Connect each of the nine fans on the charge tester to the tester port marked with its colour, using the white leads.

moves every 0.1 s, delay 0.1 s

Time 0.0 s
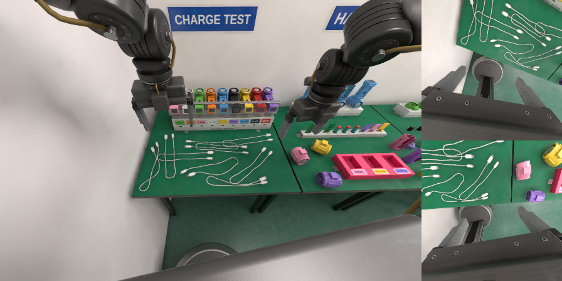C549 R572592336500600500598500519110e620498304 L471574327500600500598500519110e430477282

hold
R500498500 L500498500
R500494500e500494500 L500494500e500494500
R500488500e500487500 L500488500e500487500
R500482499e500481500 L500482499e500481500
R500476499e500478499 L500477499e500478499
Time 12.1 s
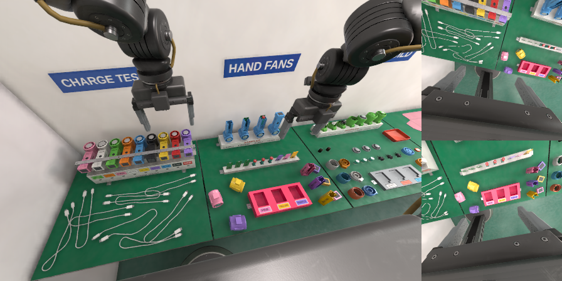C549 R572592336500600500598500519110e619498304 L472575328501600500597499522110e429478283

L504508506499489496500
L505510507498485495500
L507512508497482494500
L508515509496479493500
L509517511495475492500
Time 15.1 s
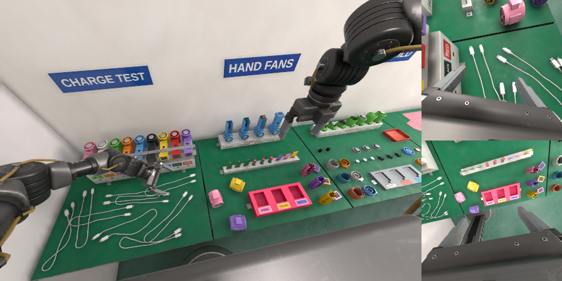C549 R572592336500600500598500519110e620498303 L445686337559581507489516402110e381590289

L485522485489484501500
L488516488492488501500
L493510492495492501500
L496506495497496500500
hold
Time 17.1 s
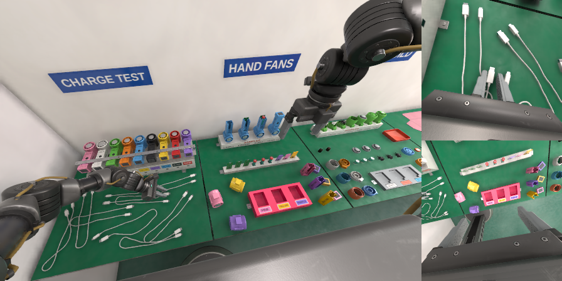C549 R572592336500600500598500519110e620498303 L438705330555583507514500401021e384602283

L500503500
L500501500
hold
L500499500500500500479
hold
L500500500
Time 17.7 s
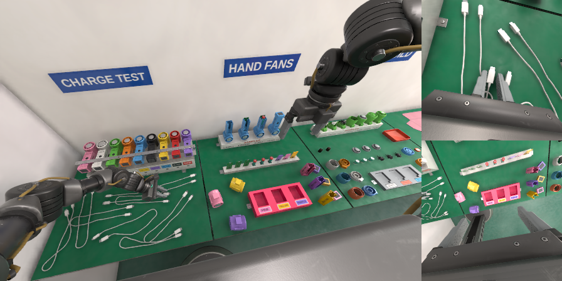C549 R572592336500600500598500519110e620498303 L438706330555583508514500401020e385603283

hold
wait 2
L500495500
L500490500500499500500e492492500
L500484503500493499500e486491495
L500481505500486499500e481493488
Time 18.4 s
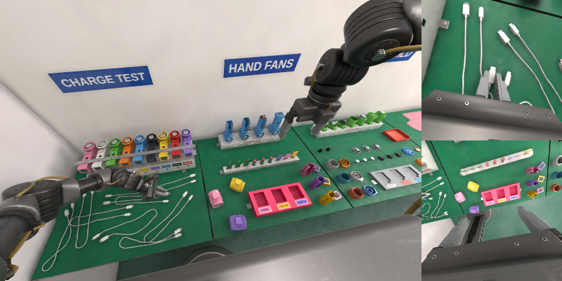C550 R572592336500600500598500519110e619498303 L438703330554584508515500401013e382600282

L500481509501479499500
L500482511501473499500
L500485513500469499500
L500488515501468499500
L500493515501468499500
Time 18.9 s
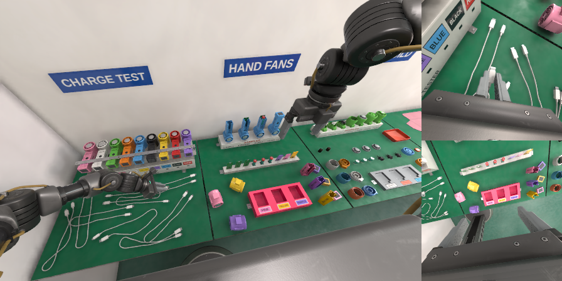C549 R572592336500600500598500519110e620498304 L438695335548583529552500414013e374601274

L499495516501468499500e502511491
L500496517501467499500
L500498517501467500500
L499500517501468500500
L499502518501468500500
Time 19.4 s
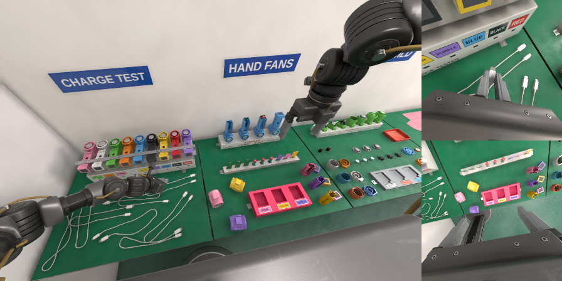C549 R572591336500600500598500519110e620498303 L438692344525582552591500458013e377608269

L499504519501468500500e527518508
L499506520501470501500
L498508519501475501500
L498509516501481500500
L498509512500489500500
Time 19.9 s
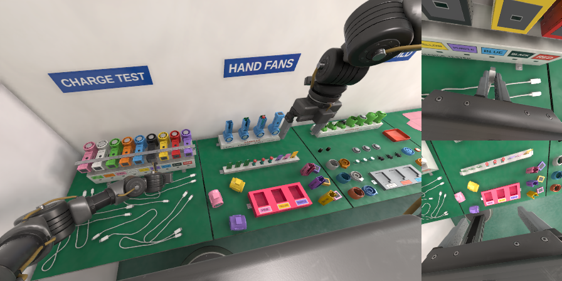C550 R572591336500600500598500519110e619498303 L437695354492581559599500514013e392618273

L499508509
L499505505
hold
hold
hold
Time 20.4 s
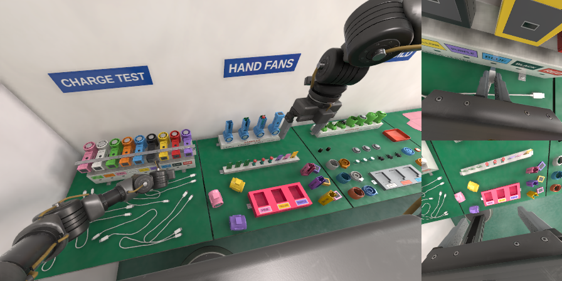C549 R572591336500600500598500519110e620498303 L436697358488581558598500520013e396619275

L499499503
L498499505
L498500506
L499500506
L500499506
L499500507
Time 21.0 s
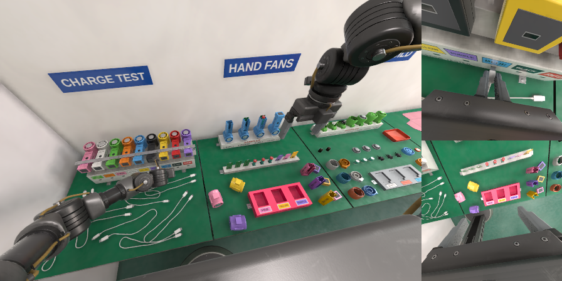C549 R572591336500600500598500519110e620498303 L436697360488581558598500520013e397618276

L498500510501500500500
L498500512
L497500515
L497500516
L497500516
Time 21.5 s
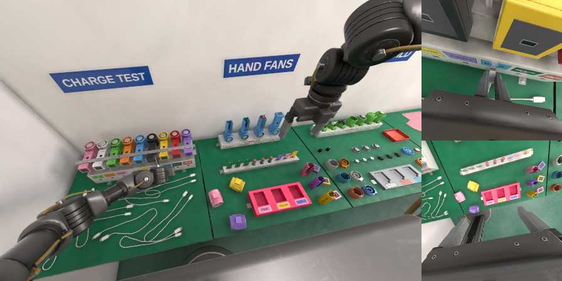C549 R572591337500600500598500519110e619498305 L435697362488582557598501519013e398618279

hold
L497500515
hold
hold
L497500515
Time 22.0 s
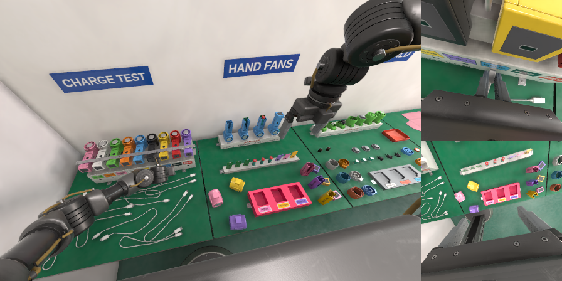C549 R572591337500600500598500519110e619498305 L435697363488582556598501519013e398618279

L497500516
L497500517
L497500517
hold
hold
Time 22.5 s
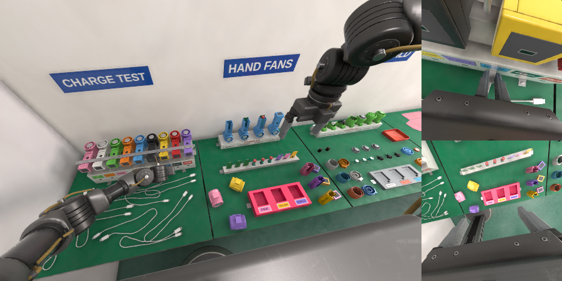C549 R572591337500600501598500519110e619498305 L435697364488582556598501519013e399618280

L498500511e499496504
L499500505
L500500501
L501500499
L501500499
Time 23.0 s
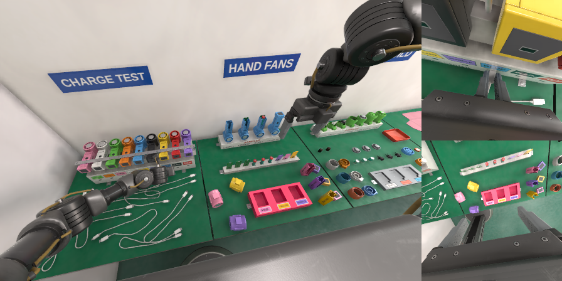C550 R572591336500600500598500519110e620498303 L435697362488581557598500520013e398618277

hold
L500500499
R500500500
hold
L500499498500500500511
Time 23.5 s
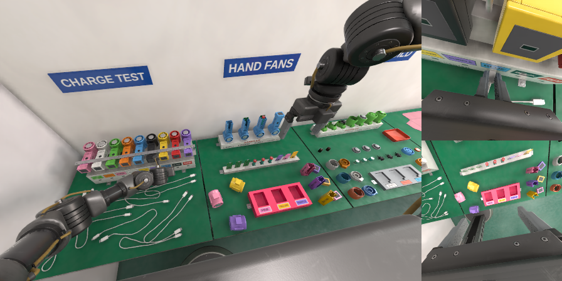C550 R572591336500600500598500519110e619498303 L435697362488580558598500520013e397618277

L501499498
hold
hold
L500498498
L501495496
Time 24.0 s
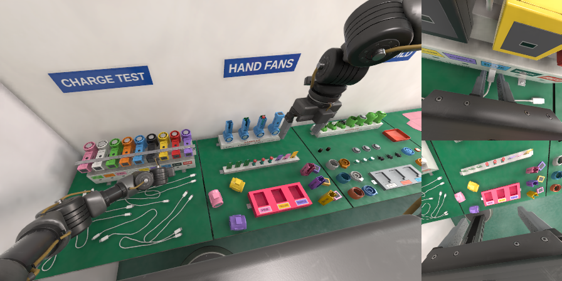C549 R572591336500600500598500519110e619498304 L436697361488580558598500520024e397618277

L502490490500503500500
L502485482500508500500
L502483476500516500500
L504484472500523500500e464483487
L504487470501529500500
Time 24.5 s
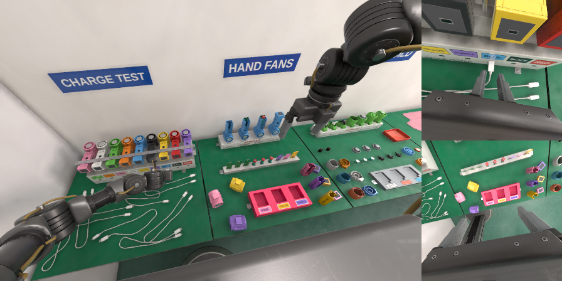C549 R572591336500600500598500519110e619498303 L437691353497580559600500504024e389616273

R500500500 L504491470500531500500
L503495471500533500500
L504497473500534499500
L503500474500534499500
L502502475500533499500e485482500
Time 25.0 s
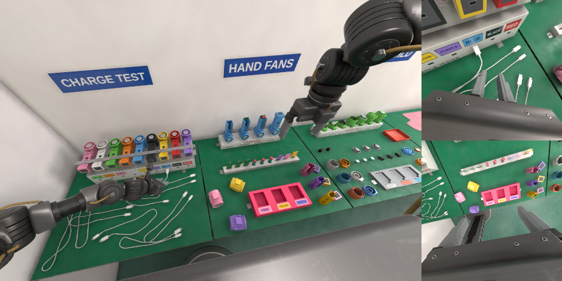C549 R572592336500600500598500519110e620498303 L439687338530580552586500449024e373606266

L501504476500534499500
L502505477500534499500
L502507478500533499500
L502509480500532499500
L501510483500529500500
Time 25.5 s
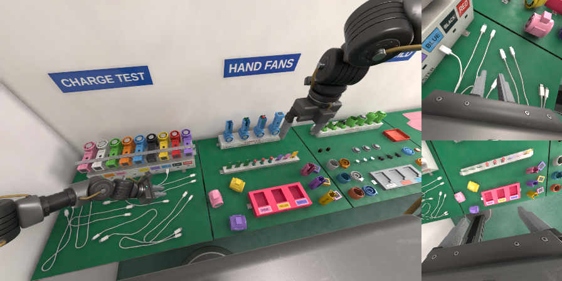C549 R572591336500600500598500519110e620498303 L440690325557579523537500407024e369598269

L501511486500524500500
L501511491500517500500
L501510495500509500500
L500508496
hold
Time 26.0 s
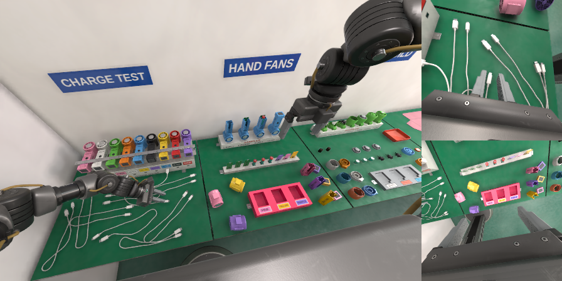C550 R572591336500600500598500519110e619498303 L441695320561579507512500401024e373598275

hold
hold
L500500501
L500501501500500500497
L500506502
L499511502
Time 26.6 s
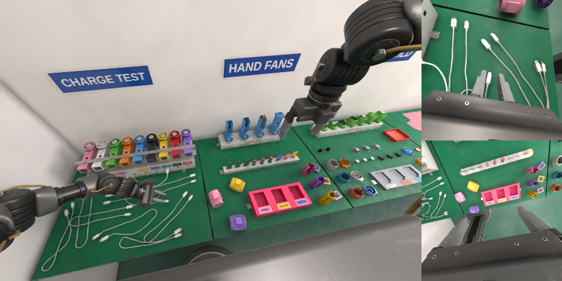C549 R572591336500600500598500519110e619498303 L441696320561579507512500401021e373599275

L499516502
L499518502
L500517501
L500514500
L500510500
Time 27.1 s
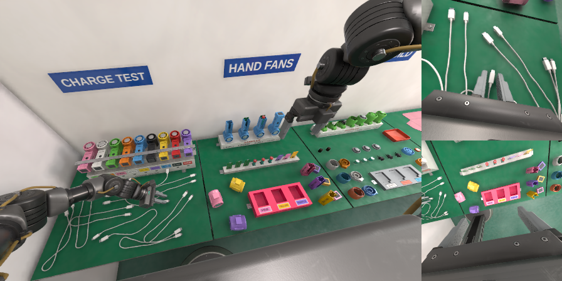C549 R572591336500600500598500519110e620498303 L440704321561579507512500401021e378603276

L499506500
L500502500
hold
L500500500500500499479
hold
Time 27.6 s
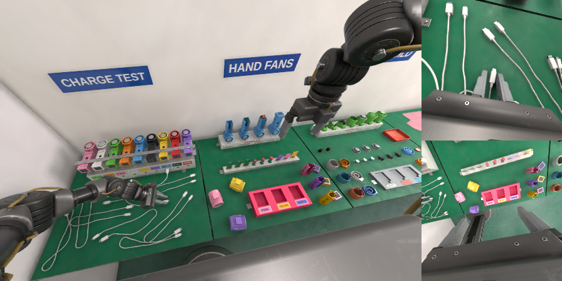C549 R572591336500600500598500519110e620498303 L440707321561579507512500401021e380605276

L500500500500500500500
hold
hold
hold
L500495500e497494502
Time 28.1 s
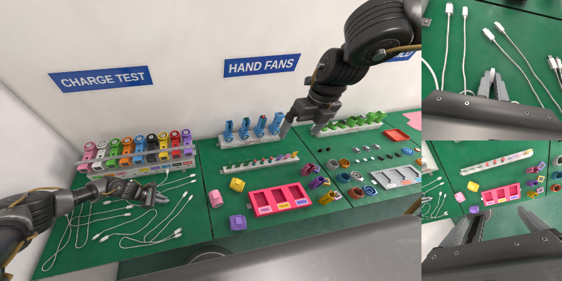C549 R572591336500600500598500519110e620498303 L440707321561579507512500401010e380605276

L499489500500499500500
L497481500500495500500
L494475500500489500500
L490470502500482500500
L487468502500476499500
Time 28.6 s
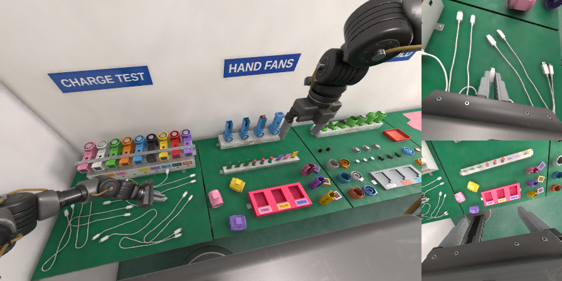C550 R572592336500600500598500519110e619498303 L438696322559579516527500404010e371600270

L484469503500472499500
L482472505500470499500
L481475507500469500500e482493474
L480477508500469500500e485493478
L480479509501469500500e490495483
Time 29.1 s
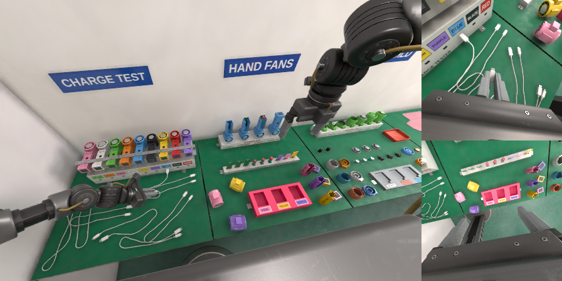C549 R572592336500600500598500519110e620498303 L428682325543579544572500431010e359596256

L480481510501469500500
L479482512500469500500
L478484514500469500500
L478485519500469500500
L478487522500469500500
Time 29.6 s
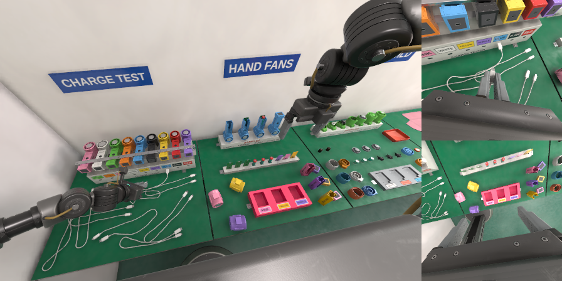C549 R572592336500600500598500519110e620498304 L418674330516579560597500475010e358595252

L478489527500471500500
L479491531500475501500e514503526
L483494533500482501500e514501527
L487497531500489500500
L492500523
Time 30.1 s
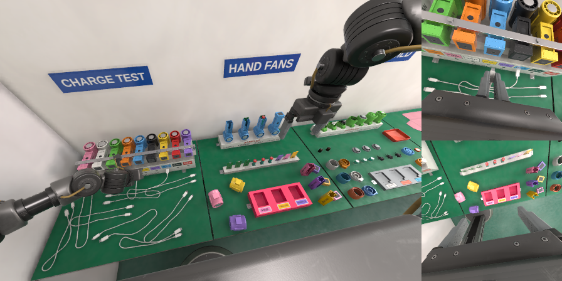C550 R572592336500600500598500519110e619498303 L407669347488578561598500519010e364597263

L496500515
L498500507
L500499502500500500500
hold
hold
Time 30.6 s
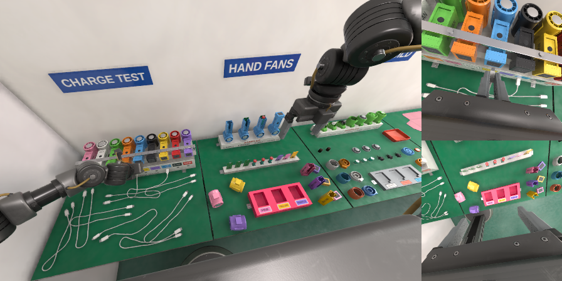C549 R572592336500600500598500519110e620498304 L406669351488579561598500520010e366598266

hold
L499501502
L498501505
L499500506
L499499505
L499499505
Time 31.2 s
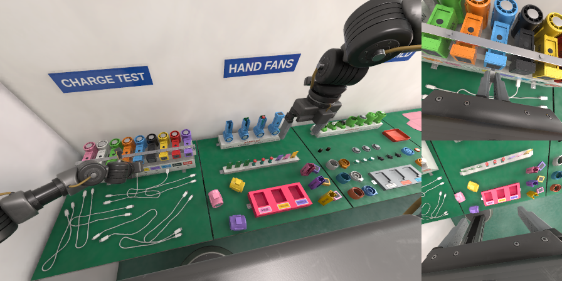C549 R572592336500600500598500519110e620498303 L406669353488579561598500520010e366598267

L498500506
L498500510
L497500513
L497500516
L496500518
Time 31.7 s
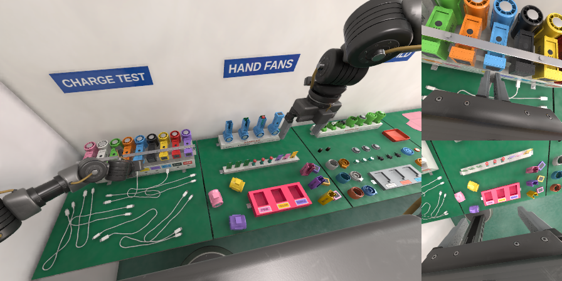C549 R572591337500600500598500519110e619498305 L405669355488579560598500520010e367598269

hold
L496500517
L497500517
R499502505
L497500516
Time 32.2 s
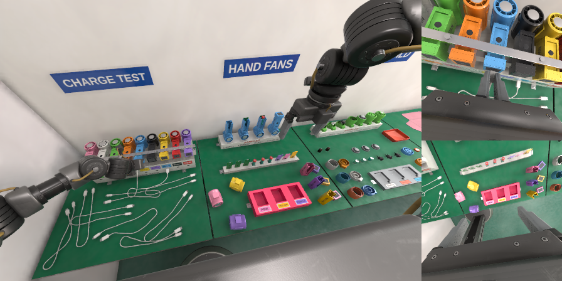C549 R572591337500600501598500519110e619498305 L405669356488580559598500520010e368598271

L497500516
L497500517
L497500517
L497500519
hold
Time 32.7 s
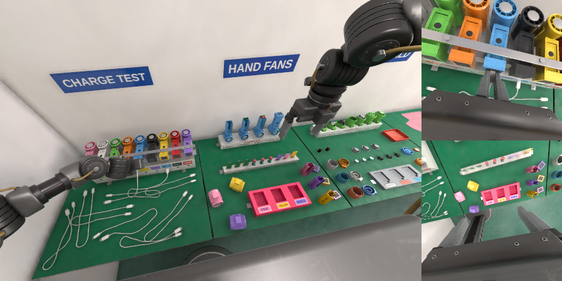C549 R572591337500600501598500519110e619498305 L405669357488580559598500520010e368598271

hold
R498502507
hold
hold
L498500512
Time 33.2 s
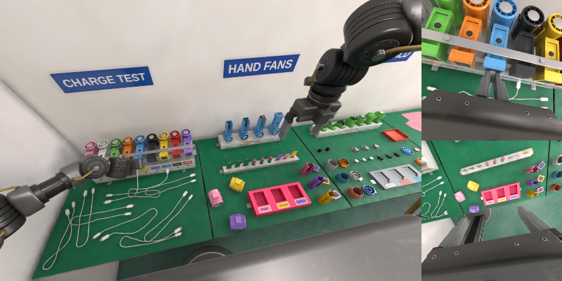C549 R572591337500600501598500519110e619498306 L405669357488580558598500520010e368598272

L499500506e497498497
L500500502e496498496
L501500500e497499497
L501500499
L501500499
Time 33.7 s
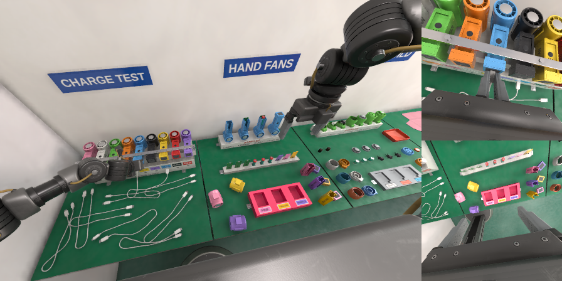C549 R572592336500600500598500519110e620498303 L405669354487579560598500520010e367597268

R500500500
hold
hold
L501500498500500500523
hold
hold
